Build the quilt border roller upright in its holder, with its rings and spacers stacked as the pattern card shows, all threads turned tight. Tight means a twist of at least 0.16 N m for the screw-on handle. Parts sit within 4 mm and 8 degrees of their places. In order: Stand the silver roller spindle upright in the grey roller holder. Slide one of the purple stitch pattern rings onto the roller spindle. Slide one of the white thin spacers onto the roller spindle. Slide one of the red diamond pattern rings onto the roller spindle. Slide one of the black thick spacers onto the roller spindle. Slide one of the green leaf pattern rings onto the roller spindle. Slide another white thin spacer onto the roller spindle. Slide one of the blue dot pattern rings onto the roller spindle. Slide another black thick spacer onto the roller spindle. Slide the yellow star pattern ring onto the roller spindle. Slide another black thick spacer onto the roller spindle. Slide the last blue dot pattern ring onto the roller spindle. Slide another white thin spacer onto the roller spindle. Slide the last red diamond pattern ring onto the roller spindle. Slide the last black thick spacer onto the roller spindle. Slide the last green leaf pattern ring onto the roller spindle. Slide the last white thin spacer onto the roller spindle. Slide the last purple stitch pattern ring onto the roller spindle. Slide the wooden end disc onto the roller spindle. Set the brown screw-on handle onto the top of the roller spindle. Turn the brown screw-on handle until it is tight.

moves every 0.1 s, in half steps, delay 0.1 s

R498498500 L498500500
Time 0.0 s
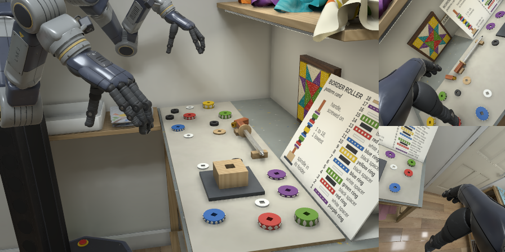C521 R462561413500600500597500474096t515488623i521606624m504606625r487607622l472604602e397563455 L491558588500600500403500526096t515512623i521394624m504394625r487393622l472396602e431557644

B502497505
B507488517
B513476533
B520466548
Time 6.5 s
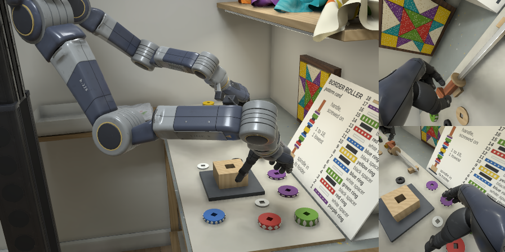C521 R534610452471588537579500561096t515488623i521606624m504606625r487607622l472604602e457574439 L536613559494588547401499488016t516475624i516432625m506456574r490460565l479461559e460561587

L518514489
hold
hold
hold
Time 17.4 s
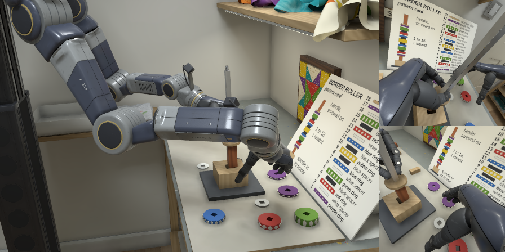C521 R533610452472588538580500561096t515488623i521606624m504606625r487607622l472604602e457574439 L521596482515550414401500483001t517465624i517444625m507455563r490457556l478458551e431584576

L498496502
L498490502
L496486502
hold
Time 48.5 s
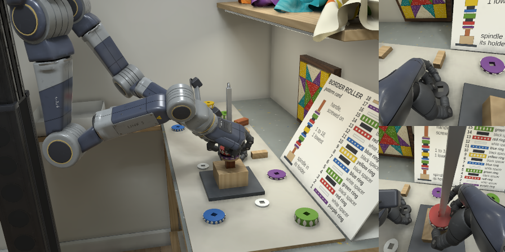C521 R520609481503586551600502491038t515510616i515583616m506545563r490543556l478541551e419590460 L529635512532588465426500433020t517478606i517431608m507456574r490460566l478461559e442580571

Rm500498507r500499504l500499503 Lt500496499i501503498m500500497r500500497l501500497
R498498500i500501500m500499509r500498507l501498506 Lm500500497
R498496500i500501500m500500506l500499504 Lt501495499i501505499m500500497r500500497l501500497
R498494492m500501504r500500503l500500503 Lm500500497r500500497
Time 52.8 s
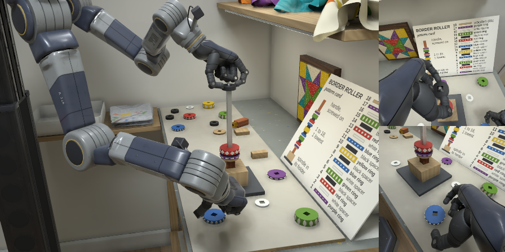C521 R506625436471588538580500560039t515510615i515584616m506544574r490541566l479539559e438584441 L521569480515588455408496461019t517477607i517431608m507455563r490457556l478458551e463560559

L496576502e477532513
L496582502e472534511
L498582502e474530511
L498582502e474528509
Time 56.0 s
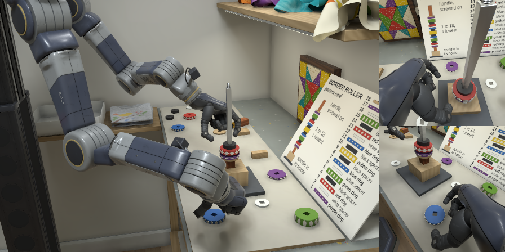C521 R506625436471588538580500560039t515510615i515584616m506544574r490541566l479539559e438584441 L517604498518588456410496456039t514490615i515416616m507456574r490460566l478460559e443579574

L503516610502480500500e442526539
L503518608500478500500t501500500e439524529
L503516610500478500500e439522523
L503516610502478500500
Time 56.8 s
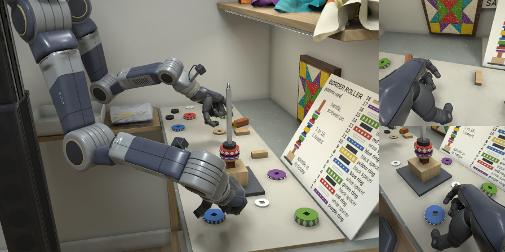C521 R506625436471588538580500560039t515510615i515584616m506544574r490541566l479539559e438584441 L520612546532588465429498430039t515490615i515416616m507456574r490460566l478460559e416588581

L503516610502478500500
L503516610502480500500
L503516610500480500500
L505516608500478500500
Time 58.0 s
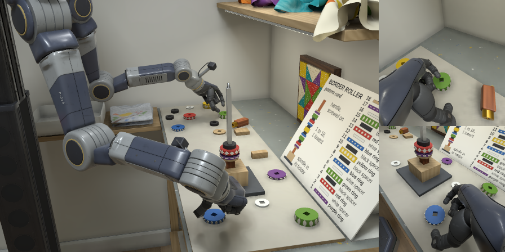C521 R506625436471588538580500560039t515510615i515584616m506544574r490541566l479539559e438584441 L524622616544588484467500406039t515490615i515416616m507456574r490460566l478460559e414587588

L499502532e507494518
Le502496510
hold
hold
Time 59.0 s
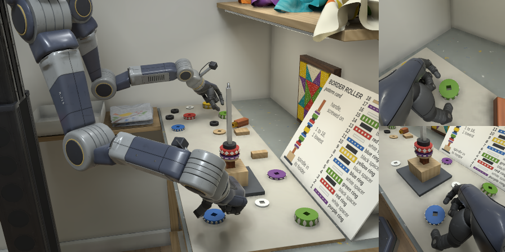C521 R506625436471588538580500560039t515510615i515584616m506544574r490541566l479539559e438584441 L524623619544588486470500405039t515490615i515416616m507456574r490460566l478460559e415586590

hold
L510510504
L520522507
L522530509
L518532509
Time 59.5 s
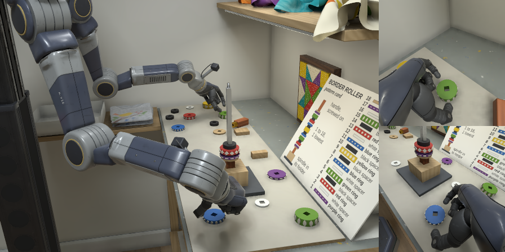C521 R506625436471588538580500560039t515510615i515584616m506544574r490541566l479539559e438584441 L527626620544588485469500405039t515490615i515416616m507456574r490460566l478460559e418584592

L510530506
L502524502
L498514500
hold
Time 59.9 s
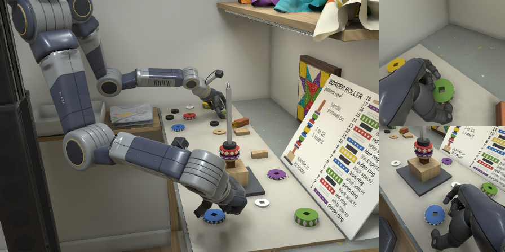C521 R506625436471588538580500560039t515510615i515584616m506544574r490541566l479539559e438584441 L530632621544588486469500405039t515490615i515416616m507456574r490460566l478460559e420584592

hold
hold
Lt500495493i500505493
hold
L500498500t501496493i501504493
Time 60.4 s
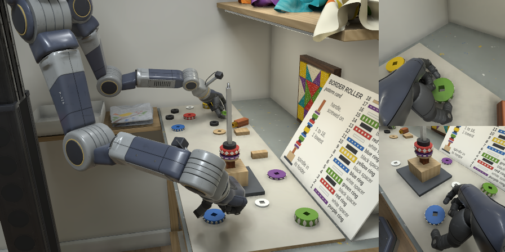C521 R506625436471588538580500560039t515510615i515584616m506544574r490541566l479539559e438584441 L530633621544588486470500405034t515487610i515419611m507456574r490460566l478460559e420584592

Lt500500502i500501502
Lt499498503i500504502m500500498r500500499l501500499
Lt499495503i500507502m500500497r500500497l501500497
Lt500494500i501506499m500500497
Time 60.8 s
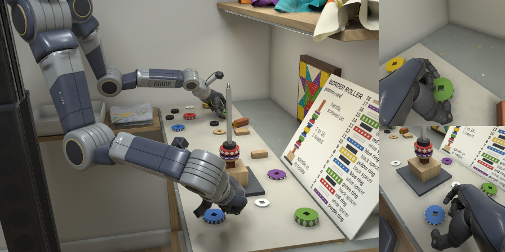C521 R506625436471588538580500560039t515510615i515584616m506544574r490541566l479539559e438584441 L530633621544588486470500405033t515487612i515420612m507456572r490460565l479460558e420584592

Li501506498m500500497r500500497l501500498
Lt501494498m500500497r500500497l500500498
Lm500500497l500500498
L496488494m500500497r500500497l500500498
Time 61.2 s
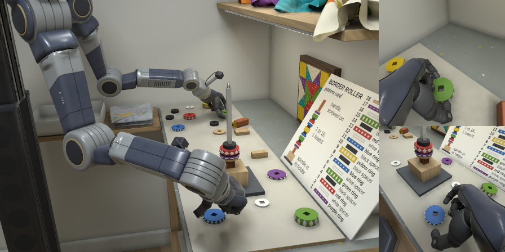C521 R506625436471588538580500560039t515510615i515584616m506544574r490541566l479539559e438584441 L530633621544588486470500405033t515486611i515421611m507456569r490460561l479460555e420584592

L495468484500504500500m500500497r500500497l500499498
L494450462500508500500
L493444436500514500500m500500497r500499498l500499498e486506493
L492442416500518500500e486506491
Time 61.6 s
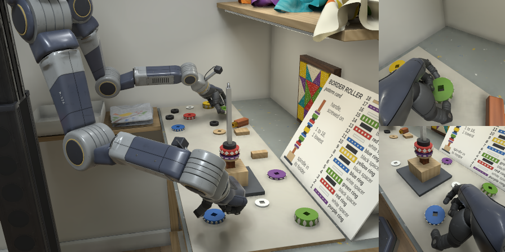C521 R506625436471588538580500560039t515510615i515584616m506544574r490541566l479539559e438584441 L529625615544588484466500406033t515486611i515421611m507456566r491460558l479459553e419585591

L490442410500520500500e489506488
L490446406500520500500m500499499r499499499l500499499e493506488
L492446406500520500500
L492448406498520500500
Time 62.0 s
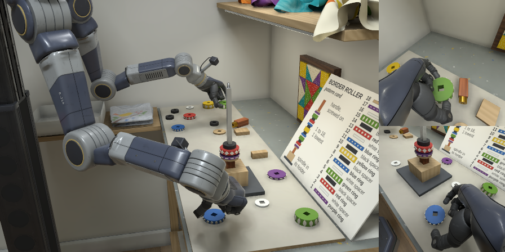C521 R506625436471588538580500560039t515510615i515584616m506544574r490541566l479539559e438584441 L527613595541588478453500412033t515486611i515421611m507456563r490459557l478458551e416586588

L490448406498520500500r500499499
L490448406500520500500
L490450406500520500500e524492507
L490450404500520500500e533488511
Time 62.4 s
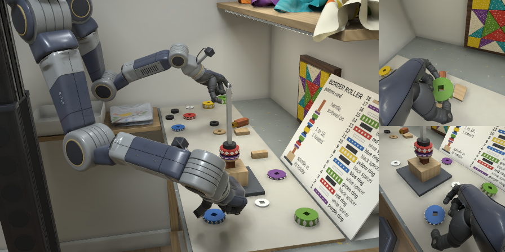C521 R506625436471588538580500560039t515510615i515584616m506544574r490541566l479539559e438584441 L525601572537588471438500421033t515486611i515421611m507455563r490458556l478458551e419586587

L492450406500520500500e540486508
L492450406498520500500e548484504
L490450404498518500500e554482502
L490450404500518500500e558478497
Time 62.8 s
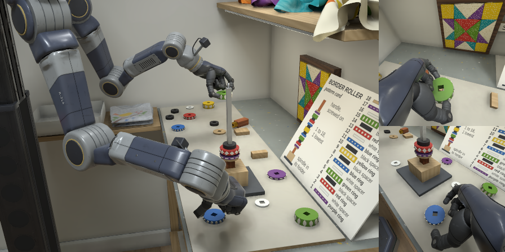C521 R506625436471588538580500560039t515510615i515584616m506544574r490541566l479539559e438584441 L523590551532588466428500431033t515486611i515421611m507455563r490458556l478458551e429583588

L490450406500520500500e562474493
L490450406498520500500e565472487
L490450406498520500500e567468481
L490450406500518500500e567464473
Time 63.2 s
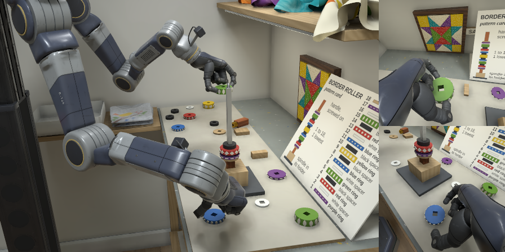C521 R506625436471588538580500560039t515510615i515584616m506544574r490541566l479539559e438584441 L521579529527588462419500442033t515486611i515421611m507455563r490458556l478458551e443577585

L490450406500518500500e564462465
L490450404500520500500e560460459
L490450404500520500500e558458453
L490450408498520500500e552456450
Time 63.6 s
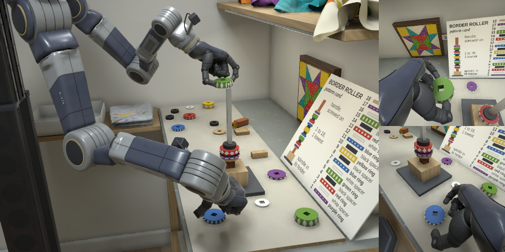C521 R506625436471588538580500560039t515510615i515584616m506544574r490541566l479539559e438584441 L519569508521589459411500454033t515486611i515421611m507455563r490458556l478458551e457568576

L490450410498518500500e546456448
L492456422500516498500e536460452
L493468440500512498500e524470461
L494478462498508500500e513482475
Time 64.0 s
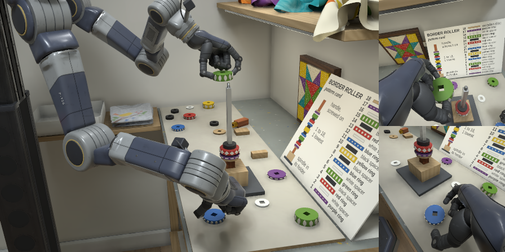C521 R506625436471588538580500560039t515510615i515584616m506544574r490541566l479539559e438584441 L518560491517589457406500465033t515486611i515421611m507455563r490458556l478458551e465559566

Le506492490
hold
hold
hold
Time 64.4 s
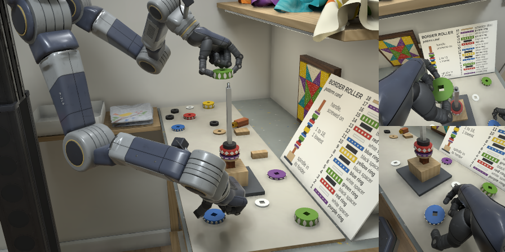C521 R506625436471588538580500560039t515510615i515584616m506544574r490541566l479539559e438584441 L517559489516588456406500466033t515486611i515421611m507455563r490458556l478458551e465558565

hold
hold
hold
L496498504
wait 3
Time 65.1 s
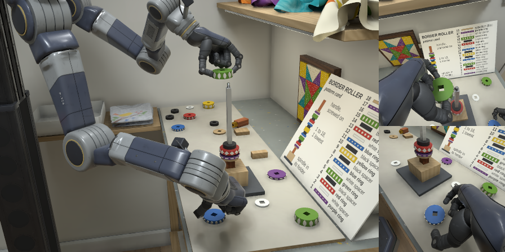C521 R506625436471588538580500560039t515510615i515584616m506544574r490541566l479539559e438584441 L517559489516588456406500466033t515486611i515421611m507455563r490458556l478458551e465558565

L501500488
L507500476502500500500
L511498467
L511498467502498502500
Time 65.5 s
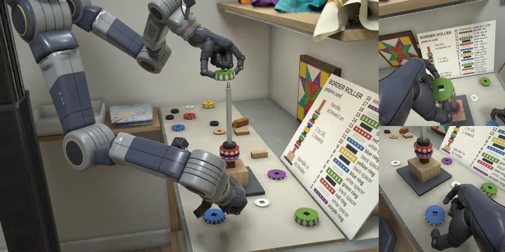C521 R506625436471588538580500560039t515510615i515584616m506544574r490541566l479539559e438584441 L519559484515589457406500466033t515486611i515421611m507455563r490458556l478458551e466556561

L507502476
L501506488
L500512496
L498518502
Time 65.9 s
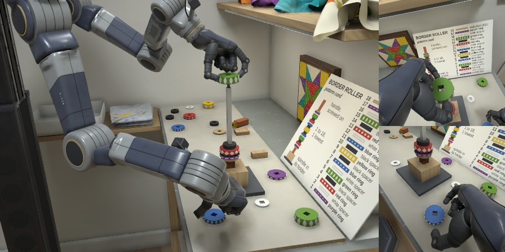C521 R506625436471588538580500560039t515510615i515584616m506544574r490541566l479539559e438584441 L520561480515589457406499465033t515486611i515421611m507455563r490458556l478458551e467555558

L498518502
L498518502
L496534502
L496552502e487522513
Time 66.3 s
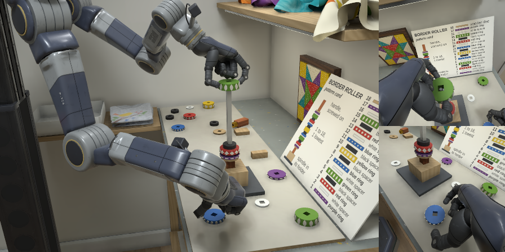C521 R506625436471588538580500560039t515510615i515584616m506544574r490541566l479539559e438584441 L520567480515589457406499465033t515486611i515421611m507455563r490458556l478458551e465558559

L498574502e481528517
L498588502
L496596502
L496594502
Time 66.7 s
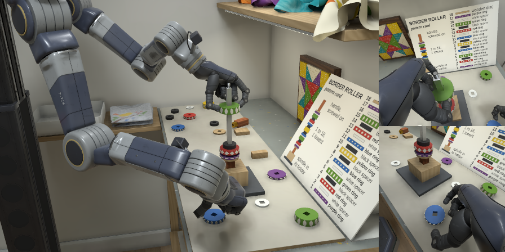C521 R506625436471588538580500560039t515510615i515584616m506544574r490541566l479539559e438584441 L520585480515589457406499466033t515486611i515421611m507455563r490458556l478458551e459566562

L498582502
L498568502e482516507
L498548502e490508504
L496528502
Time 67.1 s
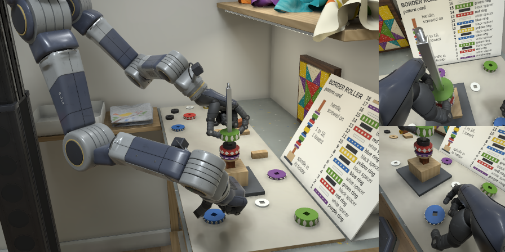C521 R506625436471588538580500560039t515510615i515584616m506544574r490541566l479539559e438584441 L520600480515589457406499465033t515486611i515421611m507455563r490458556l478458551e455570563

L496510502
L498500502
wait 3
Lt500496500i500504500
Lt500499500i500501500
Lt500501501i500499501
Lt500501503i500498504
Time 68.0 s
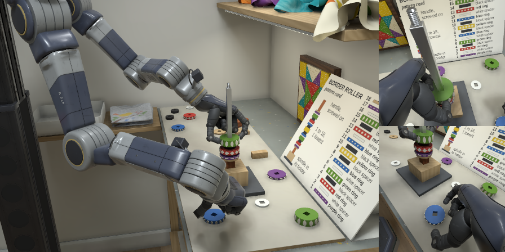C521 R506625436471588538580500560039t515510615i515584616m506544574r490541566l479539559e438584441 L520602480515589457406499465035t515487611i515420612m507455563r490458556l478458551e454571563

Lt500502504i500498505
Lt499501503
Lt500501502i500499501m500500501r500500501l500500501
L498496502t500501501i500499500m500501505r500500503l501502503
L496496504m500502507r500501504l501503504
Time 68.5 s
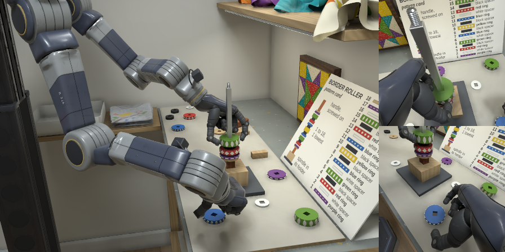C521 R506625436471588538580500560039t515510615i515584616m506544574r490541566l479539559e438584441 L520602480515589457406499465038t515489616i515417616m507456565r490458557l478459552e454571563

L493492516t500501500i500499500m500501507r500502506l500501504
L485492533i500499500m500500506r500500504l500501503
L478494551r500500504
L469500564t500501500r500500502l500500502
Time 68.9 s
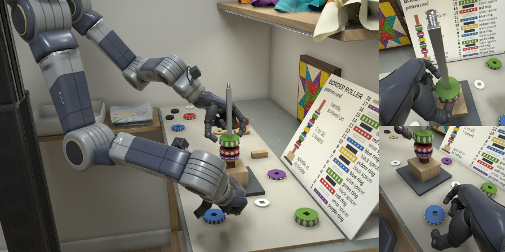C521 R506625436471588538580500560039t515510615i515584616m506544574r490541566l479539559e438584441 L518601487515589457406499465039t515490616i515416616m507457573r490459563l478461557e450574568

L459528566500502500500r500500502l501500502e442538551
L453554560500504498500r500500502
L450568554500504498500l501500502
L450568554500504500500r500501501l500500501
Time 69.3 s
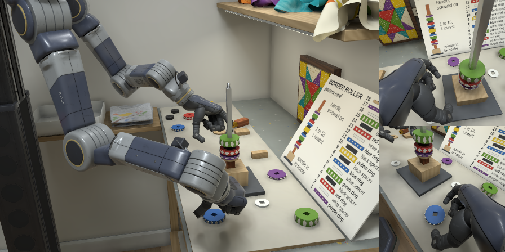C521 R506625436471588538580500560039t515510615i515584616m506544574r490541566l479539559e438584441 L509610500515589457405500467039t515491616i515416616m507457574r490459566l479461559e433583578

L450568554498504500500
L454562550498504500500
L462548538
L473534527500502498500
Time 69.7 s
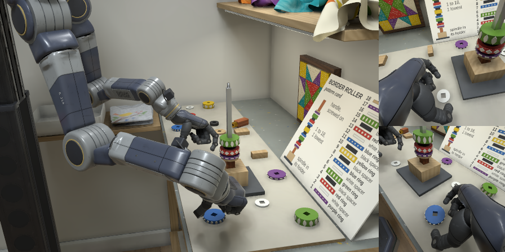C521 R506625436471588538580500560039t515510615i515584616m506544574r490541566l479539559e439584441 L499623510514588455405499470040t515491616i515416616m507457574r490460566l479461559e405590574

L487518515
L494506506
hold
L498500504
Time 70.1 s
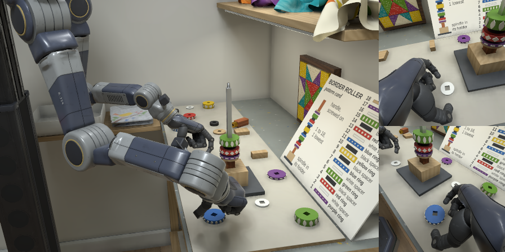C521 R506625436471588538580500560039t515510615i515584616m506544574r490541566l479539559e439584441 L498626512514588455404500471040t515491616i515416616m507457574r490460566l479461559e397590567

hold
L498500500t500497496i500504494
L506512494t500495493i500505493
L514524489t501495493i501504493e559498553
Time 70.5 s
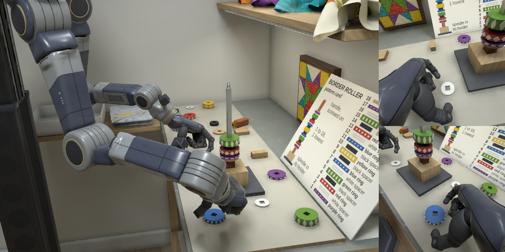C521 R506625436471588538580500560039t515510615i515584616m506544574r490541566l479539559e439584441 L498626511514588455404500471036t515489613i515419613m507457574r490460566l479461559e398590568

L520530489t501496495i501504497
L518532493t501496497i501503498
L510530492t500498500i500501500
L502524496t500495499i500504499m500500498r500500498l500500498
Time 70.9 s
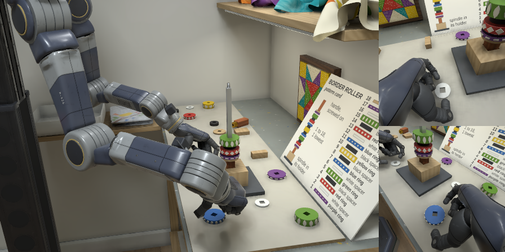C521 R506625436471588538580500560039t515510615i515584616m506544574r490541566l479539559e439584441 L502633509514588455404500471028t516483607i516424608m507457574r490460566l479461559e410589577

L500514500t500499500i500501500m500500501r499500500l501500500
Lt500500499r500500501l500500501
Li500498500r500500501
L498500502t499501500
Lt500497500i501504500
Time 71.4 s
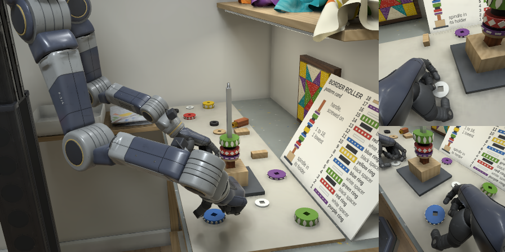C521 R506625436471588538580500560039t515510615i515584616m506544574r490541566l479539559e439584441 L502636508514588455404500471026t517482606i516425607m507457574r490460566l478461560e412589578

Lt500496500i500505500
Lt500496500
Lt500497500i500505500
hold
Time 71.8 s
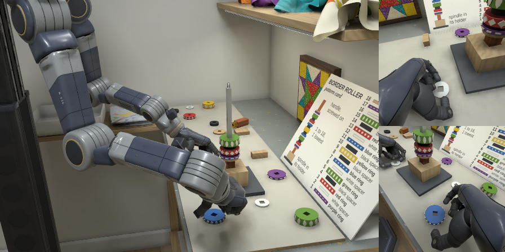C521 R506625436471588538580500560039t515510615i515584616m506544574r490541566l479539559e439584441 L502636508514588455404500471021t517479606i517429607m507457574r490460566l478461560e412589578

Lt499500500i500502500
Lm500500499r500500499l501500499
Lt499498499i500503499m500500497r500500497l501500497
hold
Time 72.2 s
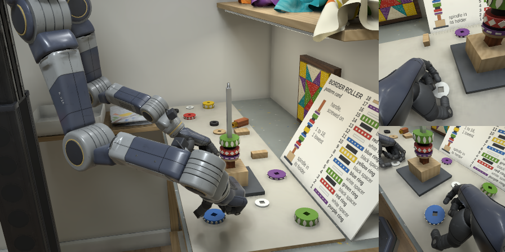C521 R506625436471588538580500560039t515510615i515584616m506544574r490541566l479539559e439584441 L502636509514588455404500470019t517478606i517431608m507457574r490460566l479461559e412589578

Lt500496499i501505499m500500497r500500497l500500497
Lt500496499i501506498m500500497r500500497l500500498
Lt500498499i501504499m500500497r500500497l500500498
Lt500497499i501505499m500500497l501499498
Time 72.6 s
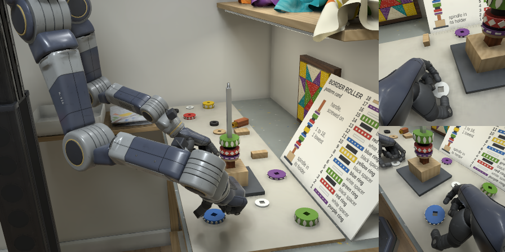C521 R506625436471588538580500560039t515510615i515584616m506544574r490541566l479539559e439584441 L502636509514588455404500471019t517477607i517431608m507456570r490460562l479461556e412589578

Lt500498499m500500497r500499498
L498498500i500504499m500499498l500499499
L500478498i500505498r500499499
L502452496500498500500i500504499r500499499
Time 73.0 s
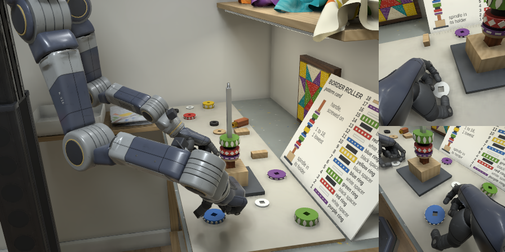C521 R506625436471588538580500560039t515510615i515584616m506544574r490541566l479539559e439584441 L503634508514588455404500470019t518477607i517431608m507456566r490459559l479460554e412589578

L509426488
L515410477500498500500m500500501r500499500e573484519
L517404473500496500500i501504498e587476512
L517402471i501505498e588472502
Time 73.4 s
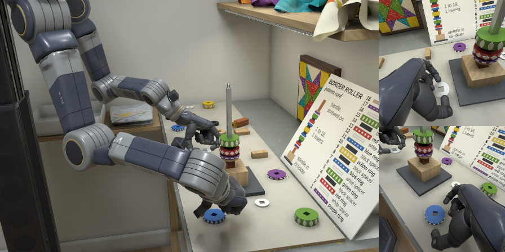C521 R506625436471588538580500560039t515510615i515584616m506544574r490541566l479539559e439584441 L506616504515589456405500468019t518477607i517431608m507456567r490458559l479460554e425586580

L519400471498496500500t499498499m500500499e588468492
L519400471t499497499i501506498m500500498r499500499l500499499e585462484
L519400471500496500500t499496498i501507497m500500497r499499498l500499498e583458476
L517400471e579454470
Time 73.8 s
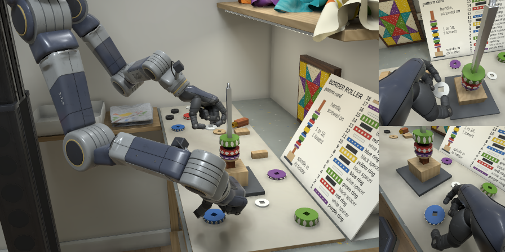C521 R506625436471588538580500560039t515510615i515584616m506544574r490541566l479539559e439584441 L510597498516588456406500466019t517477607i517431608m507456566r490458559l478459553e439581578

L517402471500498500500m500500498r500499498e573450467
L519402471500496500500l500500499e568446463
L521406471t500498499i501506498e562442459
L519410473500498500500i501505498e554444459
